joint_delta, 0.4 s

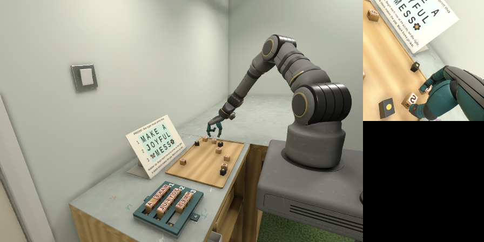R joints 60 50 16 93 45 28 -102, 459 -286 52, -1 0 -100, 98 21 -1, 19, tips 13 17 104, 12 62 105, 6 37 62. Torso joints 573. Base. Camera 126 595 452, 49 -81 -31, -87 -49 -7

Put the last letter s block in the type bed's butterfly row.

R506540510486507476478495t500504500i500494500m500500500 B500500500
